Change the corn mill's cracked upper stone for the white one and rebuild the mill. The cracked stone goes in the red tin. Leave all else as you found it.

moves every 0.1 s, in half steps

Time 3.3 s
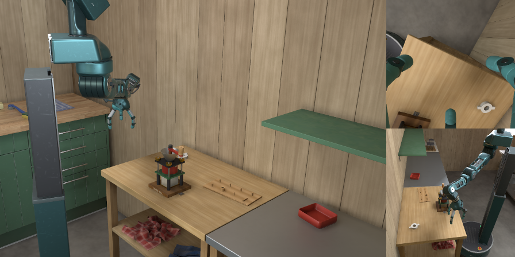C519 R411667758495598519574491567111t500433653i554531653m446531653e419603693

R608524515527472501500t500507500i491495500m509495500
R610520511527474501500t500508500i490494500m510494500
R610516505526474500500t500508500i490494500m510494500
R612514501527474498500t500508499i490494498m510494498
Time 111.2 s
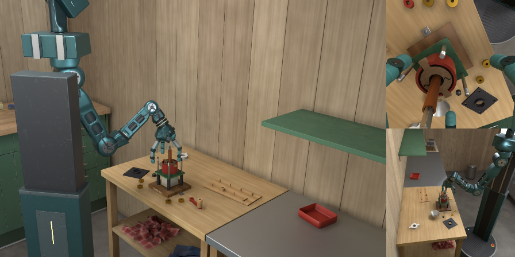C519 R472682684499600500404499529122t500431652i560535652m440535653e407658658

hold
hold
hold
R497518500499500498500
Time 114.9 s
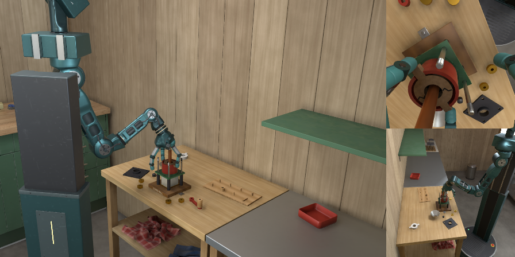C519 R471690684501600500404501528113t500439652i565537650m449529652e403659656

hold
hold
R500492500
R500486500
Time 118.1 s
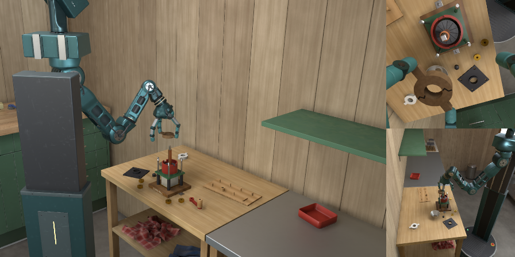C519 R467661704501600500401501512114t500439652i566538650m449529652e415649673

R497498502 B500500552
R497498502500498500500 B500500560
B500500567
B499500573
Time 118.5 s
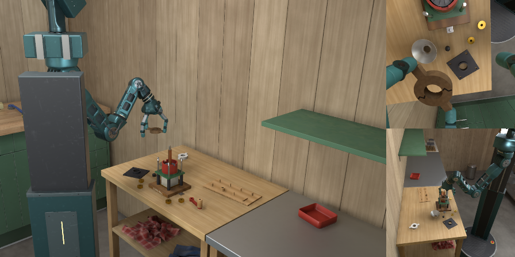C519 R450661719501600500400501493114t500439652i566538650m449529652e405649679

B499500577
B499500581
B500500582
B500500582
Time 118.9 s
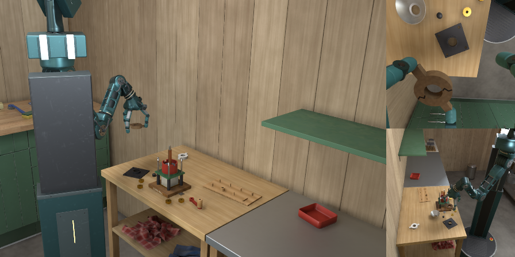C519 R425661734501600500405501469114t500439652i566538650m449529652e391649684

R498500500 B499500579
B499500576
B499500572
B499500566
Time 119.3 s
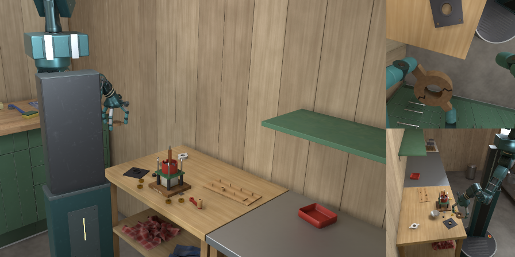C519 R398661741501600501414501449114t500439652i566538650m449529652e376649685

B499500558
R502498500 B500500549
B500500540
R502500500 B499500529
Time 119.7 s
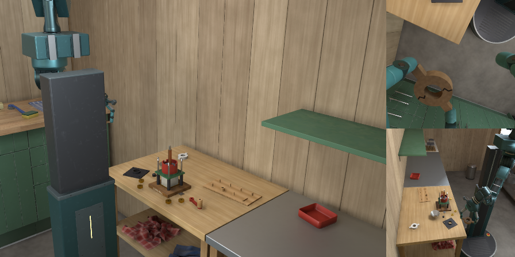C519 R382661743501600501422501438114t500439652i566538650m449529652e366649685

B499500518
B499500507
R504498499500502502500 B496500501
B489500499
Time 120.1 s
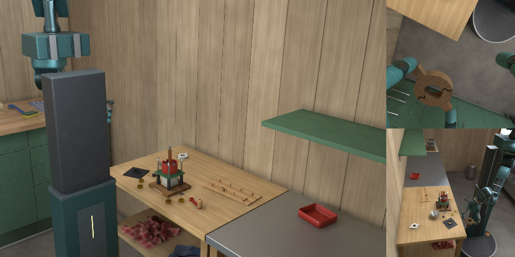C519 R380661743500600500422500437114t500439652i566538650m449529652e365649684

R502498498500500500500 B480500500
B471500502
B463500504
B455500505
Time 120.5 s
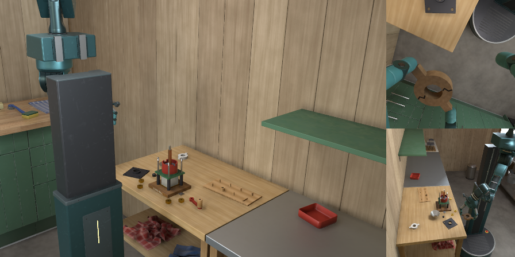C519 R388661735501600500422501437114t500439652i566538650m449529652e373649676

R503498496 B449500504
B443500503
B439500503
B434499503
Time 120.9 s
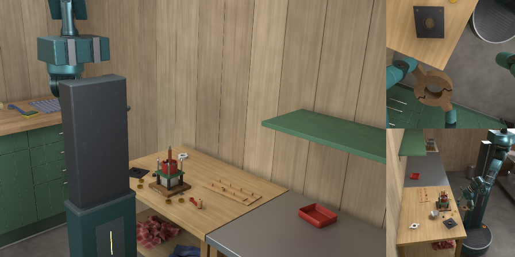C519 R404661718501600500422501437114t500439652i566538650m449529652e389649658

B431499503
B429499501
B428499500
B427499500
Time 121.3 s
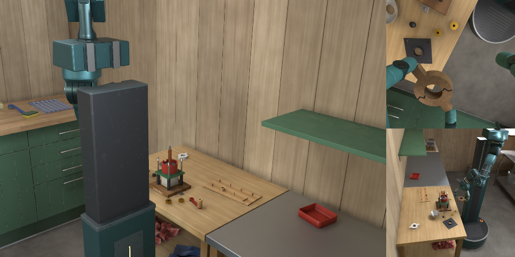C519 R427661693500600500423501436114t500439652i566538650m449529652e409649637

B428500499
B431500498
B434500499
B437500500
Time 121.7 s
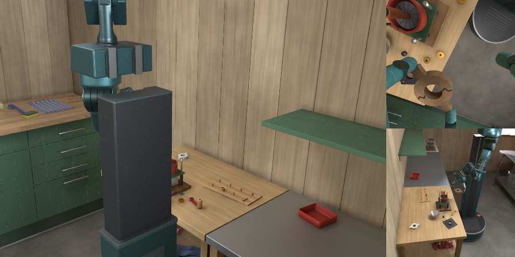C519 R447661671500600500423501437114t500439652i566538650m449529652e429649615

B442500500
B448500500
B455500500
B461500500
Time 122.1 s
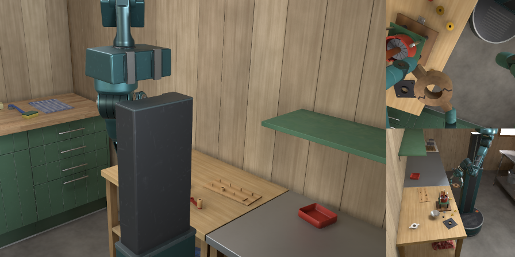C519 R462661656500600501423501437114t500439652i566538650m449529652e445649598

B469500500
B477500500
B486500500
B494500499
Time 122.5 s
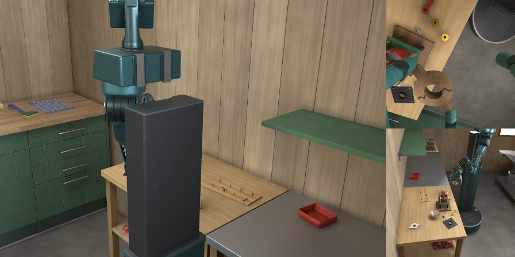C519 R468661649500600501423501437114t500439652i566538650m449529652e452649591

B500500495
B501500487
B500500478
B500500470
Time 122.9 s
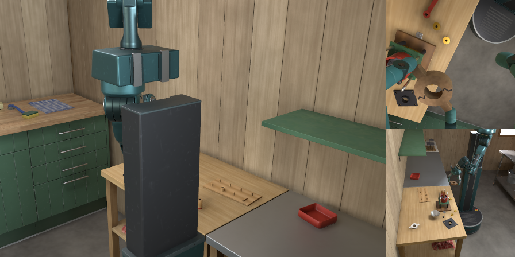C519 R470661650501600500421501439114t500439652i566538650m449529652e454649591

R506498497 B500500463
B500500456
B500500449
B500500443
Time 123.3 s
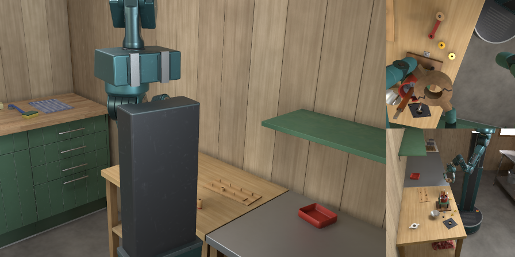C519 R489661647501600500413501451114t500439652i566538650m449529652e462649592

B500500437
R502498498 B500500432
B500500427
B500500423
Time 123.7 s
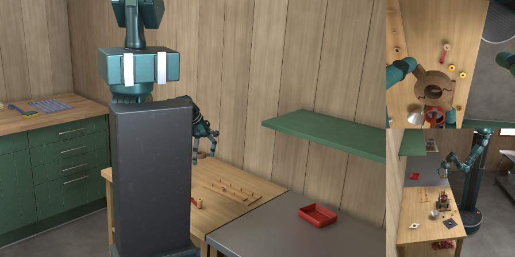C519 R513661640501600500405501470114t500439652i566538650m449529652e475649591

B500500419
B500500417
B500500415
B500500415
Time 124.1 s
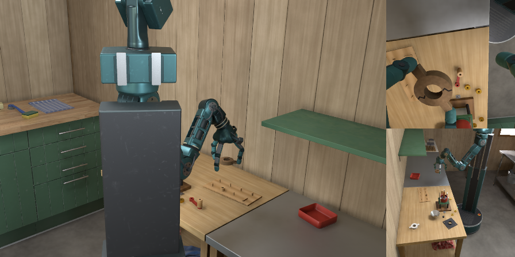C519 R539661624501600500400501494114t500439652i566538650m449529652e490649586

B500500415
B501500415
B501500417
B500500420
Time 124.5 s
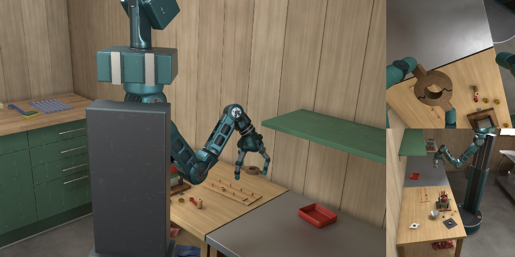C519 R559661606500600500401500516114t500439652i566538650m449529652e504649578

B500500423
B500500427
B500500432
B500500438
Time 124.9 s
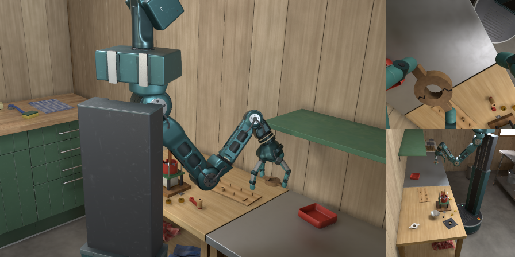C519 R575661581500600500408500539114t500439652i566538650m449529652e514649568

B500500444
B500500451
R499500502 B500500458
B500500465
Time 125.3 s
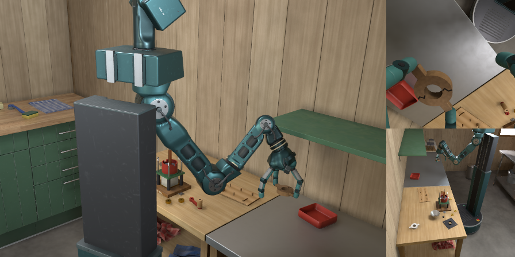C519 R581661567500600500414501550114t500439652i566538650m449529652e520649560

B500500473
R499498502 B500500481
B500500490
R498498504
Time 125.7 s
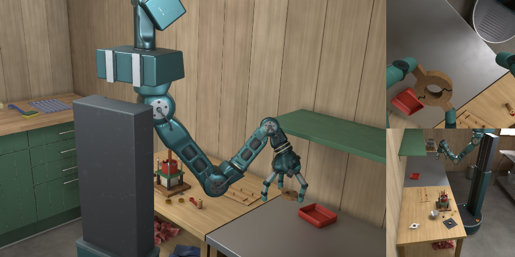C519 R583661560500600500417500556114t500439652i566538650m449529652e522649557

hold
hold
hold
hold
R502488483
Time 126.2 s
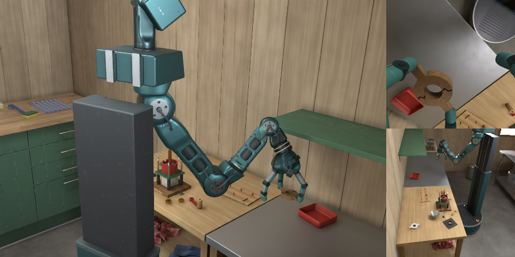C519 R583661560500600500417501555114t500439652i566538650m449529652e522649557

R506476465
R507464450
R508460442
R508464448
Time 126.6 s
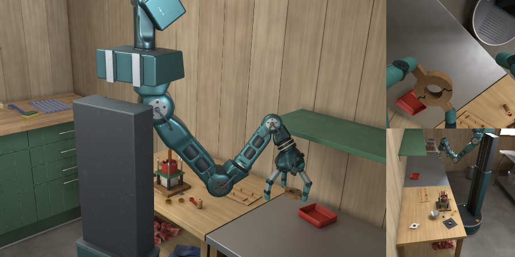C519 R584654551500600500417501555114t500439652i566538650m449529652e526646553

R506472461
R502486479
R501494494
hold
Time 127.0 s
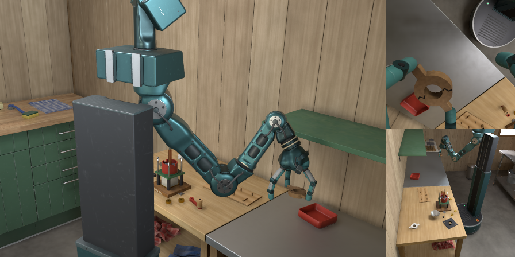C519 R585651545500600500417500555114t500439652i566538650m449529652e529645550

hold
hold
R500504500
R498514499e500514500
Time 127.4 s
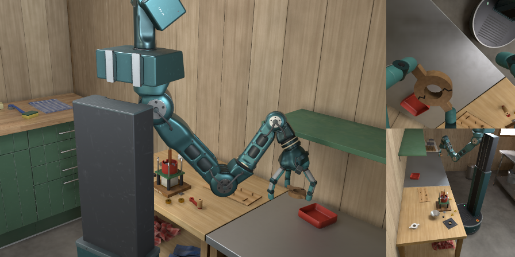C519 R585651545501600500417501555114t500439652i566538650m449529652e529645550

R498524499e500526500
R500532500e502534501
R502538501e500538500
R499546502e496544500
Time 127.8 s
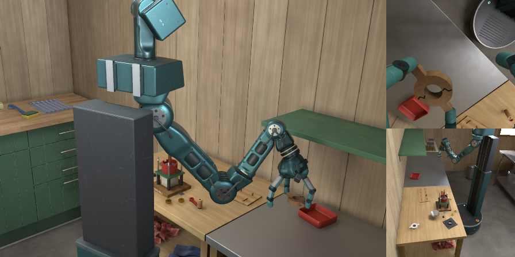C519 R585659545501600500417501556114t500439652i566538650m449529652e529651550

R497550501e494546499
R500546500e496544500
R500540500e500540500
R500538500e502540501
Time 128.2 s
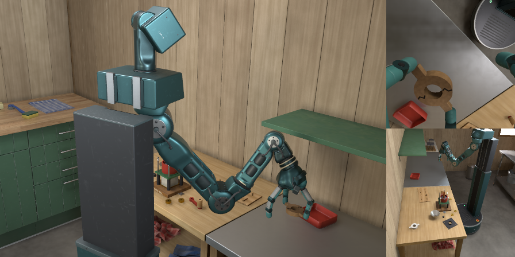C519 R585668545500600500417501555114t500439652i566538650m449529652e528661550

R500540500e502542501
R500542500e500542500
R500540500e500540500
R498538499e502540501
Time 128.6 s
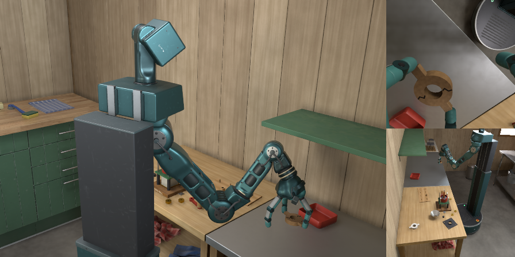C519 R585677545500600500417501555114t500439652i566538650m449529652e528670550

R498540499e502542501
R500542500e500544500
R500542500e500542500
R500542500e500542500
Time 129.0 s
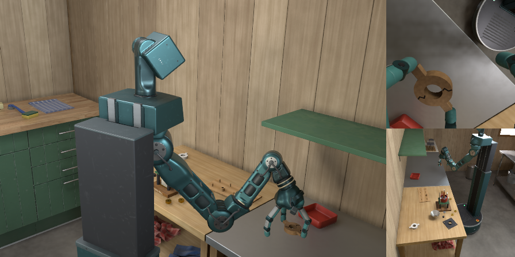C519 R585686545500600500417501555114t500439652i566538650m449529652e528679550

R500540500e502542501
R500544500e500544500
R500540500e502542501
R500542500e500542500
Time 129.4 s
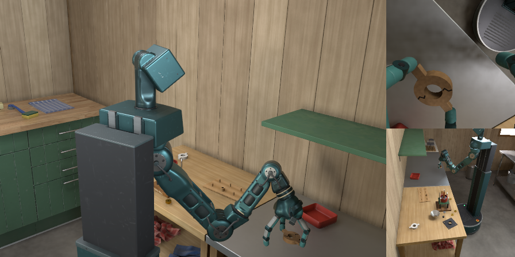C519 R585696545500600500417501555114t500439652i566538650m449529652e528688550

R500540500e500542500
R497542501e500542500
R499540502e502542501
R500542500e502542501
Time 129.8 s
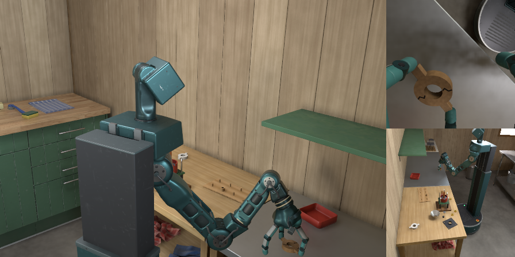C519 R585704545500600500417501555114t500439652i566538650m449529652e528697550

R500542500e500542500
R500538500e502540501
R500530500e506536501
R500520500e508528502
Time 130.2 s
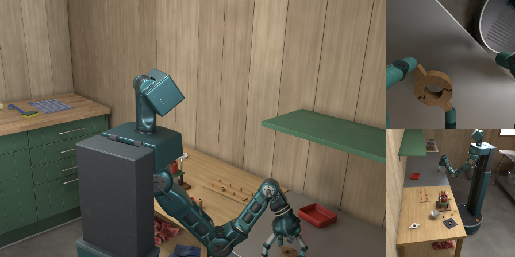C519 R585712545500600500417501555114t500439652i566538650m449529652e528705550

R498510499
hold
hold
R500502500
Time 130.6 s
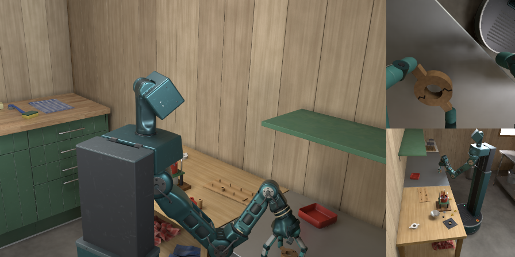C519 R585713545501600500417501555114t500439652i566538650m449529652e529707550

hold
hold
R512498517499496497500
R525494535499492497500
R540492555498488495500
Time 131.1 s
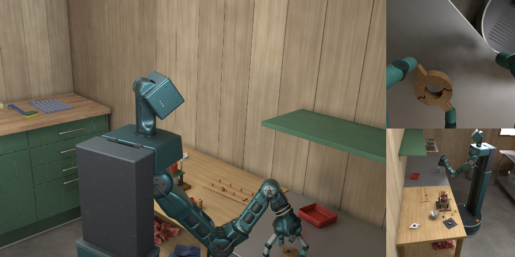C519 R587713548501600499415502553114t500439652i566538650m449529652e530706552

R552490567498482490500
R558488577497476488500
R560486583496474485500
R560486583496472485500
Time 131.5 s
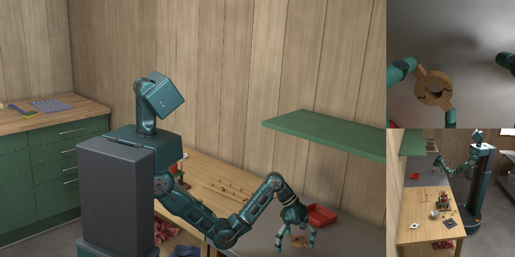C519 R600711564509600498408510539114t500439652i566538650m449529652e533702560

R558488582496468485500
R557488579497468483500
R555488578497468483500
R556486576495468482500
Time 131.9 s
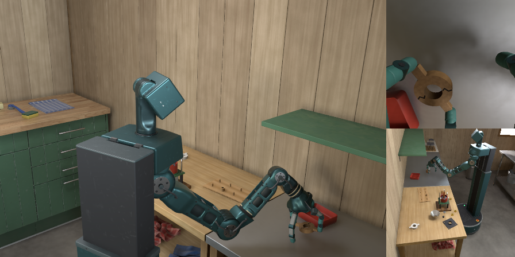C519 R611708579519598498404519520114t500439652i566538650m449529652e535697567

R555486578495466482500
R557486579497468483500
R559486580497468483500
R562486579497470483500
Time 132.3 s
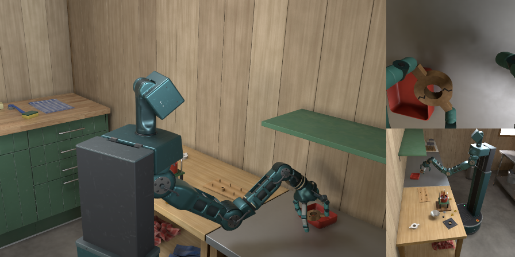C519 R625705598531595501405531493114t500439652i566538650m449529652e538690573

R560486578496472485500
R554488571499478488500
R548488561500484491500
R538490545499488493500
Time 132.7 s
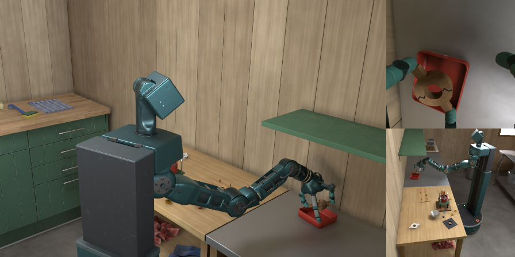C519 R636703613538592504410538477114t500439652i566538650m449529652e543679579

R528492529501492494500
R514496513
R505498504
hold
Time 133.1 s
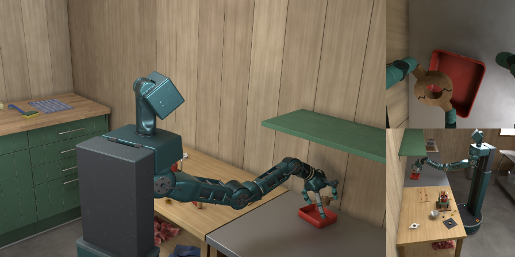C519 R640702617540591506412540474114t500439652i566538650m449529652e545674580

hold
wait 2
R501498498
hold
R501498498
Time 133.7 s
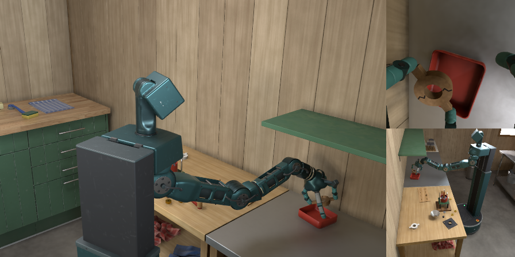C519 R640702617540591506412540474114t500439652i566538650m449529652e545674580

hold
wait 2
R494510504496500500500
R488520505494500499500
R487526509494500499500
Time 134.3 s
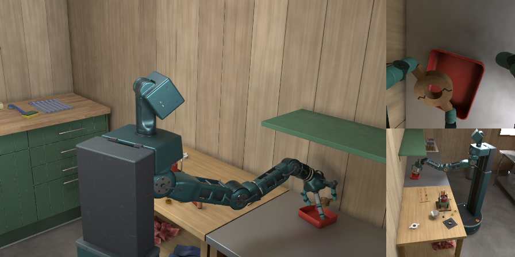C519 R639704618540591504412540473114t500439652i566538650m449529652e544675581

R489522508
R494526504498500499500
R498532499
R498536499
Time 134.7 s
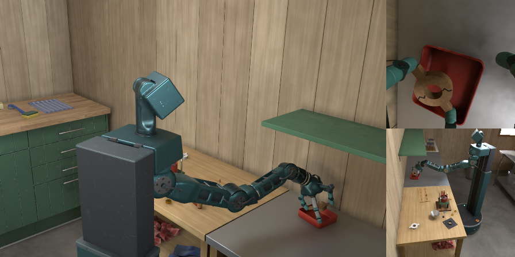C519 R638710618541591502412540473114t500439652i566538650m449529652e542678581

R499534502
R499532502
R500528500
R500516500
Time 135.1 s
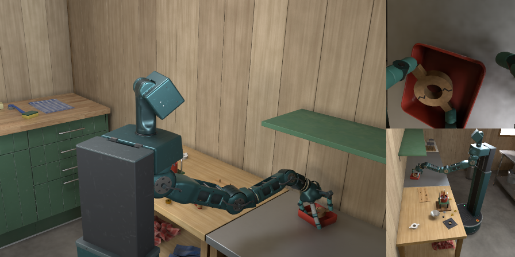C519 R638716619541591502412540473114t500439652i566538650m449529652e541680581

R498510499i506504498
hold
hold
Rt500504500i500500501m505497500
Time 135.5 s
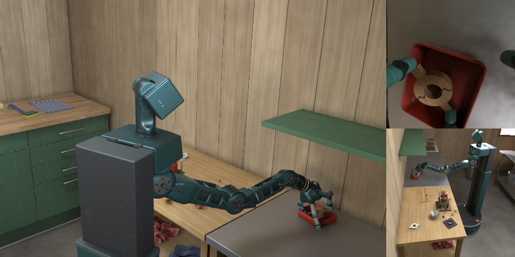C519 R638717619541591503412540473118t500438652i572541648m450529652e542680581

Rt500501500i496498501m499500500
Rt500499500i497498501
Rt500499500i499499500m498501500
Rt500499500i501501500m497502500
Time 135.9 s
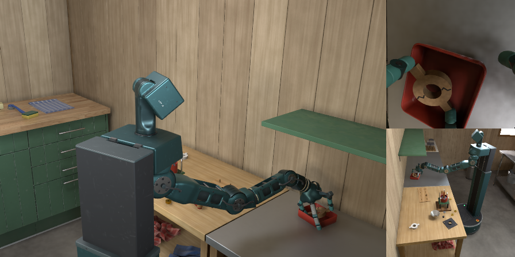C519 R638717619541591503412540473118t500435652i569540649m450529652e542680581

Rt500498500i502501500m496502500
Rt500497500m495503500
Rt500498500i499500500m494503500
Ri498499500m493504500
Ri497498500
Ri497498500m492504500
Rm492505500
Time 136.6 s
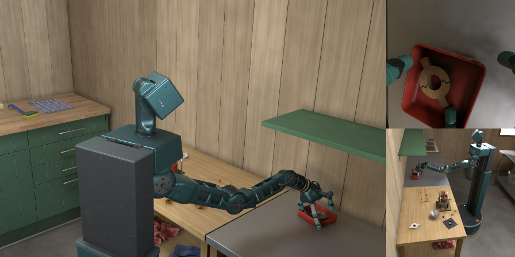C519 R638717619541591503413540473119t500433652i567539649m448530652e542680581

Rm491505500
Rm491505500
Rm491505500
Rm491505499
R497512501m491505499
Rm491505499
hold
Rm491505499
hold
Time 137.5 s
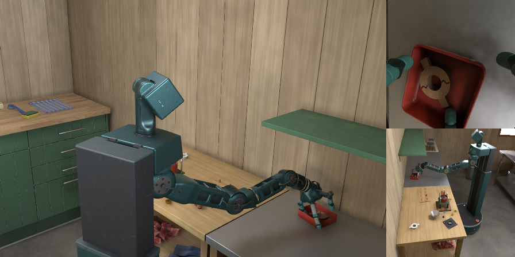C519 R638716618541591503413540473121t500433652i567538649m446531652e542680581

Rm491505499
Rm491505499
Rm490506499
hold
